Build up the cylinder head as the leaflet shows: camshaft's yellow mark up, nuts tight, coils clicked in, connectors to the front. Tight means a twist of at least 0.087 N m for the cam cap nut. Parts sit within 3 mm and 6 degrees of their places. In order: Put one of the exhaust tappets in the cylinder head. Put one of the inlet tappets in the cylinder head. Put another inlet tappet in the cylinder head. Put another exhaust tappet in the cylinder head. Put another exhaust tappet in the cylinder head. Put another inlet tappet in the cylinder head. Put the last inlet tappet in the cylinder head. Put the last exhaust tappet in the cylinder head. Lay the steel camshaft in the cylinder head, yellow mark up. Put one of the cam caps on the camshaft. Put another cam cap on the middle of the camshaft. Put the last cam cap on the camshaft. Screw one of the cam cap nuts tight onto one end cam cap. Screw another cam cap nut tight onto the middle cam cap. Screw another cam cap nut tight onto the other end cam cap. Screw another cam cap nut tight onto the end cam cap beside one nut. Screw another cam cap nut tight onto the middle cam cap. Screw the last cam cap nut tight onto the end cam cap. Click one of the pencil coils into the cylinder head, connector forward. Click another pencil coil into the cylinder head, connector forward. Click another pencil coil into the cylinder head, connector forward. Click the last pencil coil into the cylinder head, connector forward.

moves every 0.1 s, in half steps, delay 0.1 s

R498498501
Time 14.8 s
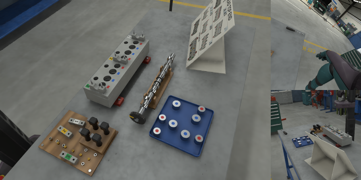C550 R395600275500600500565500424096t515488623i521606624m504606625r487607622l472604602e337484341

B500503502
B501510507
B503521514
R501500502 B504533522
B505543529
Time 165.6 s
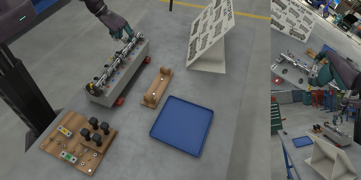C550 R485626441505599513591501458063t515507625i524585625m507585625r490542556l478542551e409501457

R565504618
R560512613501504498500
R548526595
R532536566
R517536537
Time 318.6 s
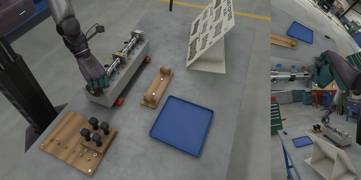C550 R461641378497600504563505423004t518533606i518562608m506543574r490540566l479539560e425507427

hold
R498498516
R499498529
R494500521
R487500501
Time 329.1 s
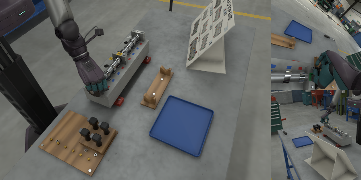C550 R461642376496600504563505423005t516532607i518561608m506543574r490540566l479539560e426509426

R527498515t503501499
R509496523t504502499
R482494530
R468492521t500501500
R471494501t499500500
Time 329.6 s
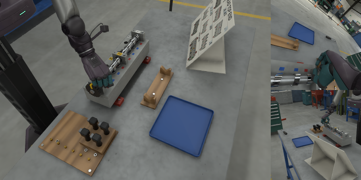C550 R463641382497600504563505423004t519533606i518561608m506543574r490540566l479539560e426508432

R477498486
R480500480
R473500483
R470500482i499501501
R482502466
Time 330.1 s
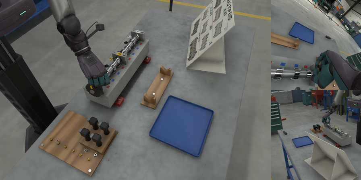C550 R461641381497600504564504424004t518533606i519560607m506543574r490540566l479539560e425507428

R496506453i499501501
R501506457
R500504477i498503501
R516500510i499501500
R521500522
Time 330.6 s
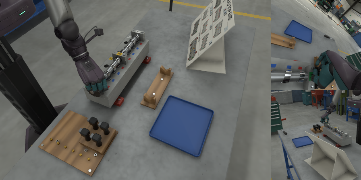C550 R461642375497600504563505423005t516533607i518562608m506543574r490540566l479539560e426508425

R526498519i500499500
R526498513t503501499
R507496506t504502499
R479494501t502502499
R469492500t500501500
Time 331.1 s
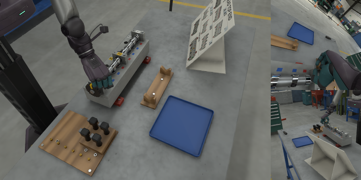C550 R464642379497600504563505423004t518533606i518561608m506543574r490540566l479539560e426509428

Rt499500500
hold
hold
R498500499
hold
R498500508
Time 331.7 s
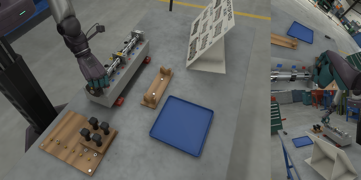C550 R461641379497600504563505423004t518533606i518561608m506543574r490540566l479539560e425508428

R498500522
R496500522
R492498508
R485498488
R480498480
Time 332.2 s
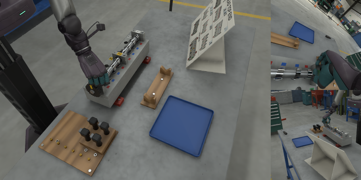C550 R461641381497600504564505423004t518533606i518561608m506543574r490540566l479539560e425508430

R474500479i500500499
R468498481
R474500475
R488502458
R497504454
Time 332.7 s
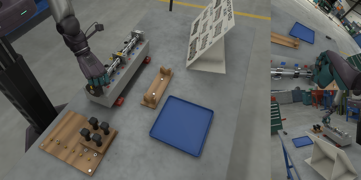C550 R461641380497600504565505424003t518533606i519560607m506543574r490540566l479539560e425507426

R499502465
R513500499
R518500519
R522500520
R528498518
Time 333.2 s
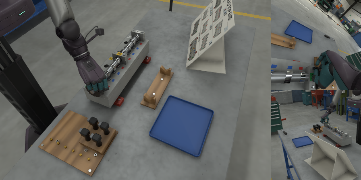C550 R462642377496600504563505423005t513532607i518561607m506543574r490540566l479539560e426509426

R521498522t506500500
R500494531t507501499
R477496525
R471494509t500501500
R473496491t498500500
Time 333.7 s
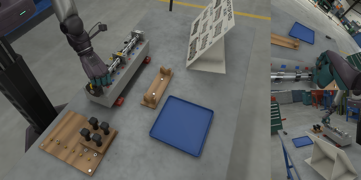C550 R462641382497600504563505423005t519533606i518561607m506543574r490540566l479539560e426508431

R478498482
R474500481i500500501
R467500483i499500501
R473502477
R489506464
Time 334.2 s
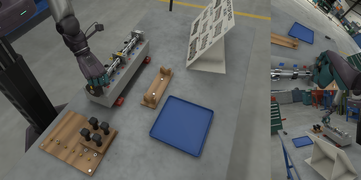C550 R458641379497600503564505423006t518533606i518564609m506543574r490540566l479539560e425507426

R518506472i500496499
R522504487i500499499
R519502507i500499500
R514498516
R521498516
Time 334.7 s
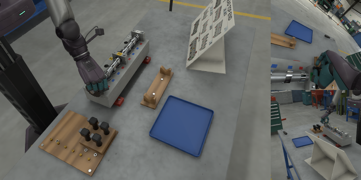C550 R461642376496600504563505423006t516532607i518561608m506543574r490540566l479539560e426509425

R526498513t502501500
R518496517t503502499
R495494528t503503499
R473494526t501502499
R468494510t499500500
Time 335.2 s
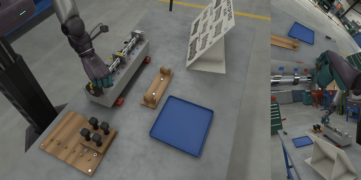C550 R463641381497600504563505423004t519534606i518561608m506543574r490540566l479539560e426509431

R474496489t499499500
R480498480
R474500479
R467502483
R471502476
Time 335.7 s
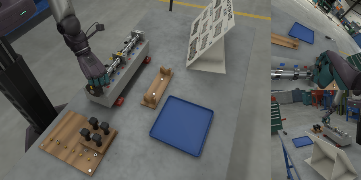C550 R461641380498600503564504424005t518533606i518563608m506543574r490540566l479539560e425507428

R489506464i499498499
R516504471
R522504487i500499499
R519502507
R514498516
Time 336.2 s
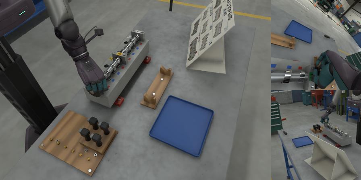C550 R461642375496600504563505423005t515533606i518561608m506543574r490540566l479539560e426508424

R520498518
R528498518t504500501
R521498522t506501500
R498496531t506502499
R475496525t502502499
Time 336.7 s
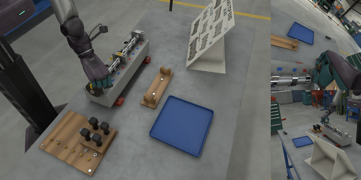C550 R464642380497600504563505423005t519532607i518561608m506543574r490540566l479539560e426509430

R469492508t499500500
R474494489t498500500
R478498482
R476502481
R467500483e500498485
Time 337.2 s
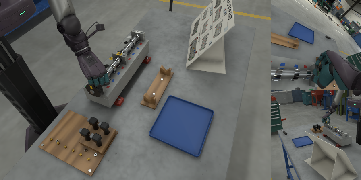C550 R461641381497600504564504424004t518533606i519560607m506543574r490540566l479539560e425507429

R473500485i499501502
R490500483
R499502481
hold
Ri498504502
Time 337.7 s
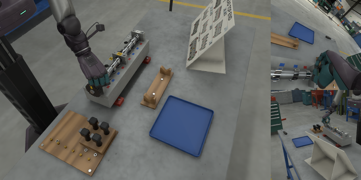C550 R462641380497600504564505424002t518533606i519557606m506543574r490540566l479539560e425508428

Ri498506502
hold
Ri497507503
Ri497508503
hold
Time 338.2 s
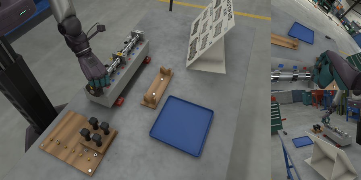C550 R462641379497600504564505423003t518533606i518559607m506543574r490540566l479539560e426508429

Ri498507503
R499498502i500498499
R502498517i501496499
R503498528
R497498520i500498499
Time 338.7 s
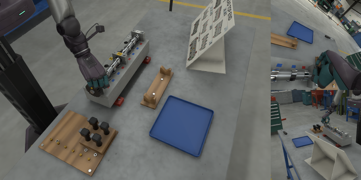C550 R462641381497600504563505423005t518533606i518563609m506543574r490540566l479539560e426508430

R490498499
R484500483
R478500480i500499500
R470500480
R466500481
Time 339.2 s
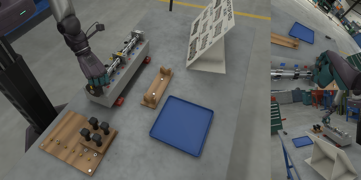C550 R461641381498600504564504424004t517533606i519561607m506543574r490540566l479539560e425507429

R477502467
R491506454
R496506458
R499504479
R516500510
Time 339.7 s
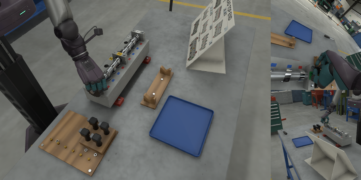C550 R460642374497600504563505423004t518533606i518561608m506543574r490540566l479539560e426508424

R519500521
R524498519
R527498515
R514496526t507501500
R496494538
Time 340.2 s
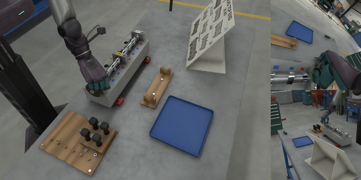C550 R462642377496600504563505423005t510532607i518561608m506543574r490540566l479539560e426509428

R486494529t510502499
R474496504t502501499
R475496483t499500500
R476498479
R472500480
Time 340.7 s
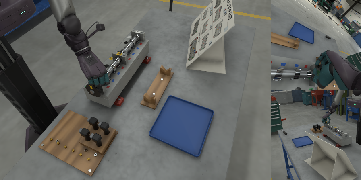C550 R461641381497600504564505423003t518533606i519560608m506543574r490540566l479539560e425508430

R466500479
R477502467
R492504452i499501500
R497504456
R496500468i498506502
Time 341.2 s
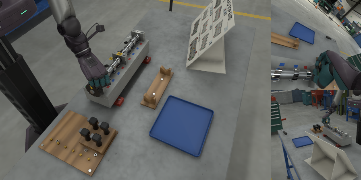C550 R460642376496600503564505423004t518533607i518560607m506543574r490540566l479539560e426508425

R511498505i499501501
R519500521
R524500521i500499500
R527498515
R512496511t506500500
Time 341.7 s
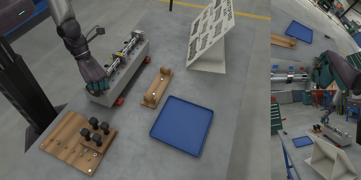C550 R462642377496600504563505423005t510532607i518561608m506543574r490540566l479539560e426509427

R493494511
R487494511t510502499
Rt508502499
R490498499t502501500
Rt499500500
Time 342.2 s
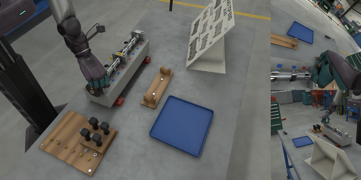C550 R462641379497600504563505423004t521533606i518561608m506543574r490540566l479539560e426508428

Rt497500500
hold
hold
R496500499493498494500
R495502497488494489500t500504500i501495500
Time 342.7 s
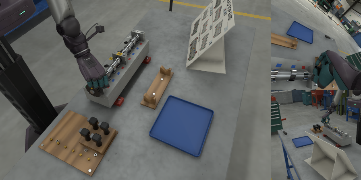C550 R461641378498600502564503423004t518533606i518561608m506543574r490540566l479539560e426508428

R494502498488494489500
Ri501495500
Rt500498500i500499499
Rt501505496i501492495m500500499r500500499l500501499
Rt502514491i503485490m500500497r500500497l500500498
R496500499500504500500t503520487i505480485l501500497
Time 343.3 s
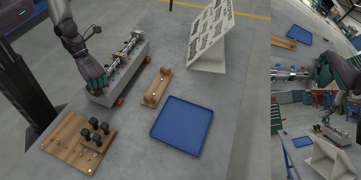C550 R461641378502600498566497425000t518536605i518557608m506543573r490541565l479539559e427510430

R494500498499526502500m500500497r500500497l501500497
R494502498499552502500t503520487i505479485m500500497r500500497
R494502500499572502500m500500497r500500497l500500498
R496502501500580500500m500500497r500500497l500500498
R495502503501582498500m500500497l500500498e484654690
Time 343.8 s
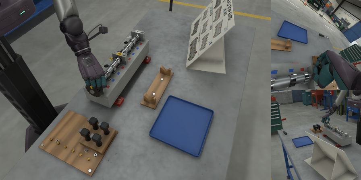C550 R461641378500600497535497407000t518536606i519557608m506543568r490540560l479539555e428521455

R497500503501578498500m500500497r500501497l500501498
R497500503498556499500
R498500501498530499500t502516490i504483489m500500498
Rt501506497i501494497m500500501r500499501
Rt501499500i500501500l500499501
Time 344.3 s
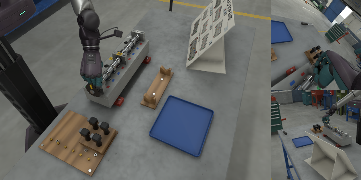C550 R461641378500600497500497400000t517537606i518557608m506544564r490541557l479540553e425542474

Rt501497500i500503500
Rt501495501i500504499
Ri500503500
Rt500499500i499502500m500500501r500500501l500500501
Rm500500504r500500502l500500502
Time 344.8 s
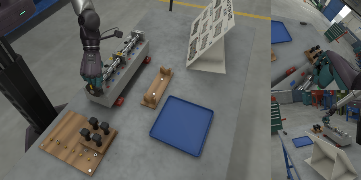C550 R461642379500600497500497400005t518532607i518561608m506543566r491540559l478539554e425542474

Ri500501500m500500506
Rt500499500m500500506r499501504l501500502
Rm500500502r500500504
R496494499m500500502r500500504l500500502
R496492499m500500502l500500502
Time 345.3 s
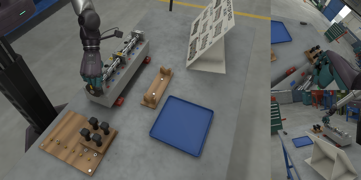C550 R461641378500600497500497400006t518532606i518562608m506543572r490540564l479539557e425542474

Rr500500502
Rl500500502
hold
hold
R498498499500484500500t500502500i500498499
R499498498500468500500t500504499i500495498m500500497r500500498l501501498
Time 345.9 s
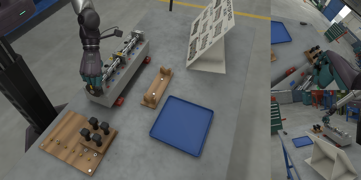C550 R461641378500600497500497400006t518532606i518562608m506543574r490540566l478539559e425541474

R497502497502458501500t500501499i500498499m500501500r499500500l501500500
R497504497500460500500t500503501i501496501m500500501
R496504499500472500500t500502501i500496501r500500501
Rt500503501m500500501
R498500501t500498500i500499500
